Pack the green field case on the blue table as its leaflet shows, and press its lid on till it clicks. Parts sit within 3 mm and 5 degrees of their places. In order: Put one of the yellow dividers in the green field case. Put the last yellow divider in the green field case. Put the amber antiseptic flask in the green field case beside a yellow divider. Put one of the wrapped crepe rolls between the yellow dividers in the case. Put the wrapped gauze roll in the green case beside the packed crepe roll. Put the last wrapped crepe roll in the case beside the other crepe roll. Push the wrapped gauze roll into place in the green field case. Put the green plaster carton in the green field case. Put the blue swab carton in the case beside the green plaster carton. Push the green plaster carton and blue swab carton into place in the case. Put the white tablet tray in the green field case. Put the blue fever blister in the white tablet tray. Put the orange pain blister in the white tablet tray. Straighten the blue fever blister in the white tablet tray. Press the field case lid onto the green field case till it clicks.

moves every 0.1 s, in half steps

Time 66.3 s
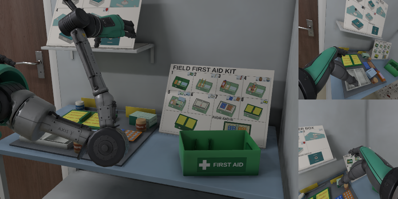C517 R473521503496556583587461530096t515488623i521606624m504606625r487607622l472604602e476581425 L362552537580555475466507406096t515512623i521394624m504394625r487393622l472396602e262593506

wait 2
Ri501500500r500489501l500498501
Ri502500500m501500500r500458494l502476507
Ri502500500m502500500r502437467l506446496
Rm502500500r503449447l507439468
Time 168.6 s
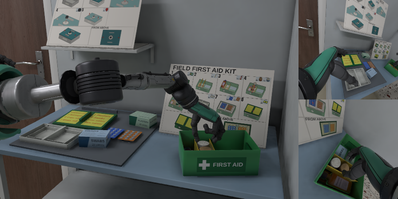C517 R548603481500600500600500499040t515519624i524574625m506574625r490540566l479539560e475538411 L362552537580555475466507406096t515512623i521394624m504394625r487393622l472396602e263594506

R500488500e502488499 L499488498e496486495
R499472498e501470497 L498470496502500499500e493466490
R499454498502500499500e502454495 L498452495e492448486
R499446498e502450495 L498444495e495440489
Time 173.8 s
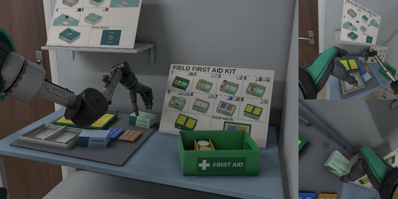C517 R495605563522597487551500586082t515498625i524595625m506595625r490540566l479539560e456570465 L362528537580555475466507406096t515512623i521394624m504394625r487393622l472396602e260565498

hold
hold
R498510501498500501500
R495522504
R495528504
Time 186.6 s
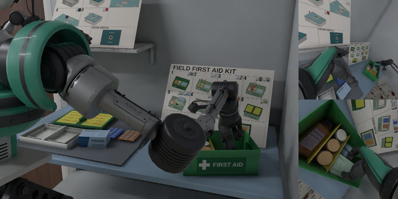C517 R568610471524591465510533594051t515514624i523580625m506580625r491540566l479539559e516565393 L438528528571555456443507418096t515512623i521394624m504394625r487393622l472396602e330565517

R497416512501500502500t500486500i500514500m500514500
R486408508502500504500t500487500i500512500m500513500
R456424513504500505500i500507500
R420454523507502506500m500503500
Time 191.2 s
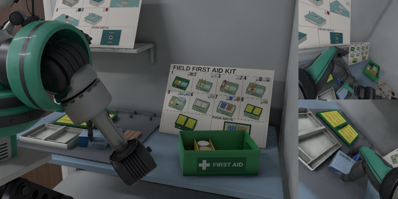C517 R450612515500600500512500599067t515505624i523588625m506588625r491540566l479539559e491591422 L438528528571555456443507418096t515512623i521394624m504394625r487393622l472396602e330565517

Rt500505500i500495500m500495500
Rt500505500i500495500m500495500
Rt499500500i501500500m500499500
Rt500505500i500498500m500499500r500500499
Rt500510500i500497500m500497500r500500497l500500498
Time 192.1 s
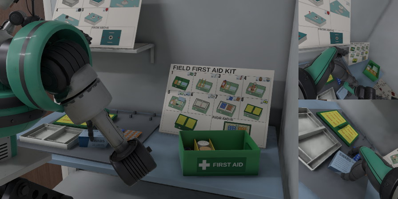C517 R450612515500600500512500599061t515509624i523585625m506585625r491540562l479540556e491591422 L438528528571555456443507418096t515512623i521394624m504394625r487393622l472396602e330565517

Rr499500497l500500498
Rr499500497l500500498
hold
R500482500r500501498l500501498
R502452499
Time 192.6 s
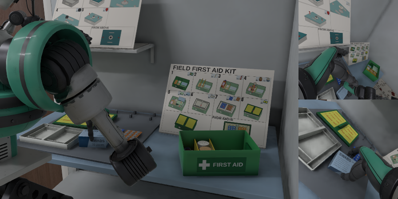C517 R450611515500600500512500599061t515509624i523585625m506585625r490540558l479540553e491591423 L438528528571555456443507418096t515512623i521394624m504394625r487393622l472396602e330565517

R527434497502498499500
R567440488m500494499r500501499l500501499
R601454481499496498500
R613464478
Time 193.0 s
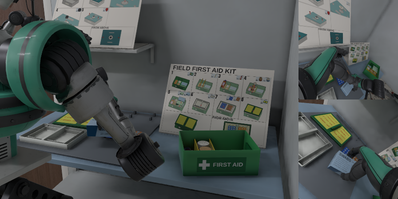C517 R461599513500600501510499599061t515509624i523585625m506585625r490541557l478541552e498587421 L438528528571555456443507418096t515512623i521394624m504394625r487393622l472396602e330565517

R615468477499496498500r500501499l500501499
R611470474
R611470474502496499500
R612472471504496498500
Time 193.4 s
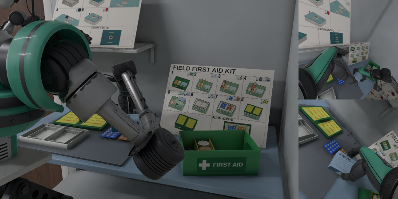C517 R484593508501600501508499600061t515509624i523585625m506585625r490542556l478542551e508579409 L438528528571555456443507418096t515512623i521394624m504394625r487393622l472396602e330565517

R614474471505496498500
R613476469506498499500e518464437
R613476469507498501500e507474442
R612478467509498500500e499482450
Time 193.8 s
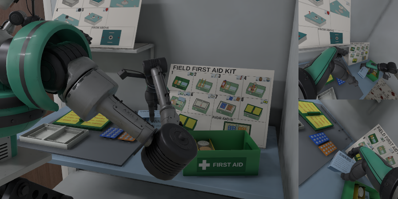C517 R508588502501600506505494600061t515509624i523585625m506585625r490542556l478542551e512572396 L438528528571555456443507418096t515512623i521394624m504394625r487393622l472396602e330565517

R614482466511496500500
R613486464511496500500
R615486464513496499500
R615488464513498501500
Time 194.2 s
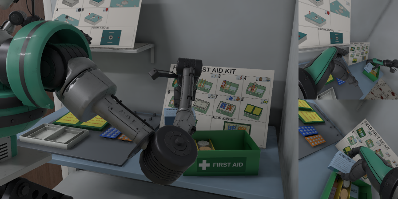C517 R531585495500599514502486599061t515509624i523585625m506585625r490542556l478542551e511570389 L438528528571555456443507418096t515512623i521394624m504394625r487393622l472396602e330565517

R615492464515498500500
R615496464515498500500
R613500464515496500500
R612504465516496502500
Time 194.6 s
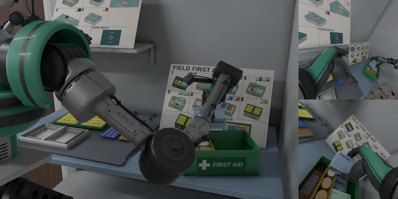C517 R554584488499597525500475597061t515509624i523585625m506585625r490542556l478542551e510571389 L438528528571555456443507418096t515512623i521394624m504394625r487393622l472396602e330565517

R594512471515498500500
R567522479514498498500
R536522488510498498500
R515512493
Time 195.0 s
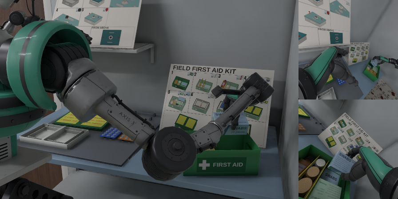C517 R569587483498594535498465594061t515509624i523585625m506585625r490542556l478542551e511572393 L438528528571555456443507418096t515512623i521394624m504394625r487393622l472396602e330565517

hold
hold
hold
R500518500498502501500
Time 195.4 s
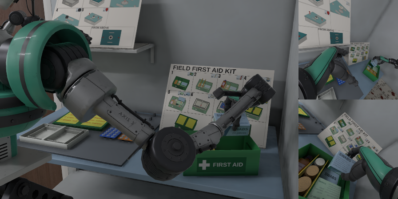C517 R569587483498594535498465594061t515509624i523585625m506585625r490542556l478542551e511572393 L438528528571555456443507418096t515512623i521394624m504394625r487393622l472396602e330565517

R502536499496502502500
R499552498
R500554500
R500552500
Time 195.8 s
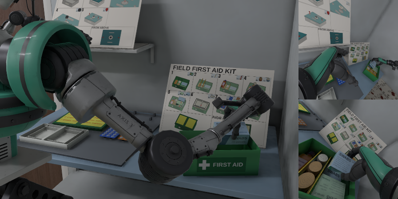C517 R569597483498594533499467594061t515509624i523585625m506585625r490542556l478542551e509574394 L438528528571555456443507418096t515512623i521394624m504394625r487393622l472396602e330565517

R502544499
R499534498
R499524498
R499512498
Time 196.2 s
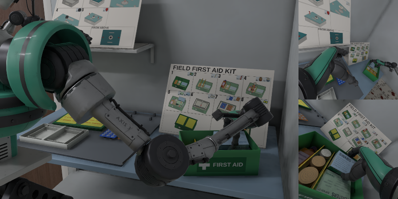C517 R569604483498594533499467594061t515509624i523585625m506585625r490542556l478542551e508576394 L438528528571555456443507418096t515512623i521394624m504394625r487393622l472396602e330565517

R500504500
hold
hold
R498500501503500501500
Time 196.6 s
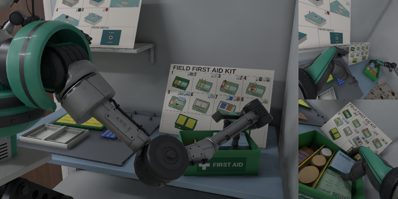C517 R569605483498594533499467594061t515509624i523585625m506585625r490542556l478542551e507577395 L438528528571555456443507418096t515512623i521394624m504394625r487393622l472396602e330565517

R499500503506500499500
hold
hold
hold
Rt500506500i500497500m500497500
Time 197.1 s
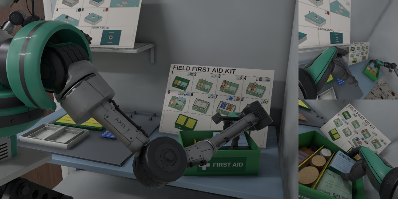C517 R569605483498593536499464593061t515509624i523585625m506585625r490542556l478542551e507577395 L438528528571555456443507418096t515512623i521394624m504394625r487393622l472396602e330565517

Rt499500500i500499500m500499500
Rt500499500i500501500m500501500
Rt500499500i500502500m500502500
Rt500499500i500503500m500503500
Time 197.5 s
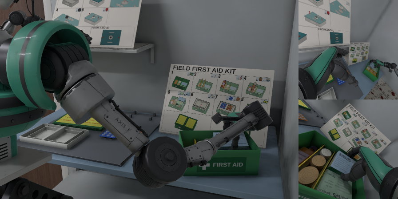C517 R569605483498593536499464593065t515506624i523586625m506587625r490542556l478542551e507577395 L438528528571555456443507418096t515512623i521394624m504394625r487393622l472396602e330565517

Rt500498500i500503500m500503500
Rt500497500
Rr500499502l500500503
Rt500499500r500498506l500499504
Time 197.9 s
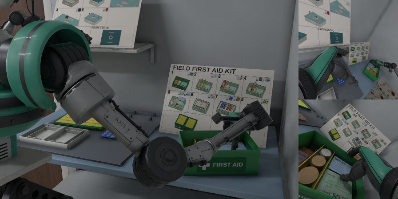C517 R569605483498593536499464593070t515504624i523589625m506589625r490541557l478542552e507577395 L438528528571555456443507418096t515512623i521394624m504394625r487393622l472396602e330565517

Rr500499505l501497506
Rt500504500i500497500m500497500r500499507l501497506
R498496496496500500500t500509500i500492500m500492500
R499494492491500500500t500513500i500488500m500488500
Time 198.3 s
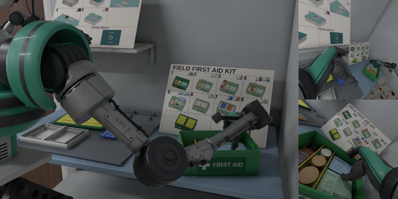C517 R569605483498594534499466594059t515510624i523584625m506584625r490540565l479539559e507577395 L438528528571555456443507418096t515512623i521394624m504394625r487393622l472396602e330565517

R499494487488500499500t500512500i500488500m500488500
R500496485487500499500t500511500i500488500m500488500
R499500483485502500500t500509500i500488500m500488500
R500500480482502499500t500509500i500488500m500488500
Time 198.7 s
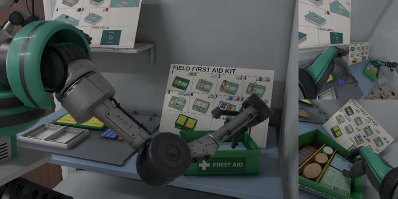C517 R569605479499597525500475597030t515523624i524568626m506568626r490540565l479539559e509574392 L438528528571555456443507418096t515512623i521394624m504394625r487393622l472396602e330565517

R498502481482500499500t500509500i500494500m500495500
R499502483484500498500t500499500i500499500
R499506483485500500500t500504499i500496499m500496499r500501499l500500499
R500504485487500499500t500502500i500498500m500498500r500500501l500500501
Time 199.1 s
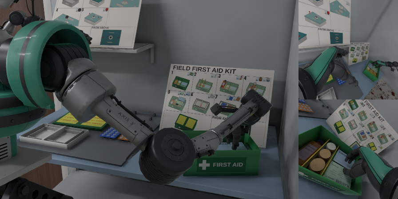C517 R569605475499599513500487599020t515528624i524562625m506563625r490540565l479539559e510571390 L438528528571555456443507418096t515512623i521394624m504394625r487393622l472396602e330565517

R500504485487500499500t500502500i500499500m500499500r500500501
R499506487488500499500t501505499i500498499m500498499r500500499l500500499
R499506487489500500500t500499500i500501500m501500500r499500500l501500500
R500506489491500500500t500504499i500498499m500498499l500500499
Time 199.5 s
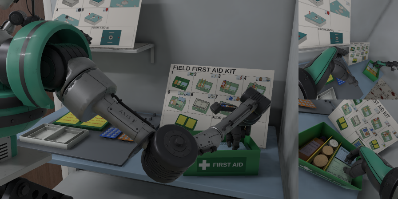C517 R569607472500600506500494600016t515531624i524561625m507561625r490540565l479539559e511569389 L438528528571555456443507418096t515512623i521394624m504394625r487393622l472396602e330565517

R500506491491500500500t500507498i500497499m500497499r500501498l500501498
R499508494493500499500t501510498i499495499m499495499r500500497l501500497
R500508496m500497499r500500497l501501497
R499508498t499495502i500504501m500504501r500500502l500500502
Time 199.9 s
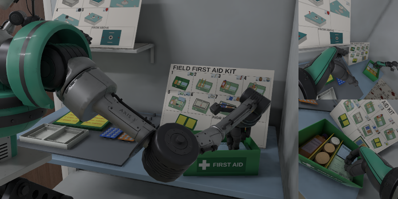C517 R569608471500600502500498600002t516540622i523557624m506557624r490540563l479540556e512569389 L438528528571555456443507418096t515512623i521394624m504394625r487393622l472396602e330565517

R500508500r500500502l500500502
R500506500t499493502r500500502
R500504500r500500501l500500501
Rr500500501
Rt500498500
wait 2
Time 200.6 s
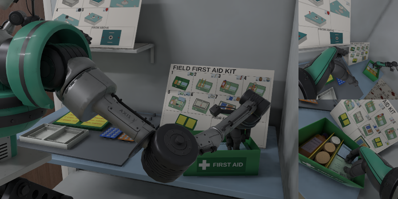C517 R569609471500600502500498600015t515532624i523562625m506562625r490540566l478539559e512569389 L438528528571555456443507418096t515512623i521394624m504394625r487393622l472396602e330565517

Rt501497501
hold
R500504500
R500506500
hold
hold
R500506500
hold
Rt500497501
R499506503
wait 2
